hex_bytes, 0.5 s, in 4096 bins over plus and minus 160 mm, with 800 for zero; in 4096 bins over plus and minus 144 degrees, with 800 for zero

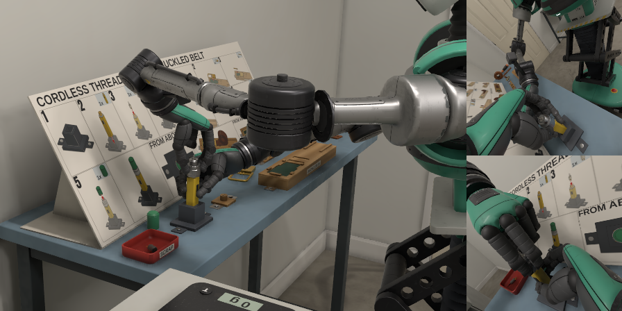R -64 463 1207, -30 44 -85, -94 1 33, 15, tips 14 32 124, 24 62 125, 6 61 125, -10 43 56, -22 42 51. L -65 410 1203, 0 100 1, -77 1 -63, 19, tips 15 -30 124, 23 -64 125, 6 -64 125, -10 -43 56, -22 -42 51. Camera 530, 1 31 95, 100 -3 0

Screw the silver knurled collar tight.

7FF8017FE800800800FE680D81C7E67FF7F47FF8057E67F28008008008008008008008087FE7FB7FD733C618068CC84081477582380178E827800800800800800800
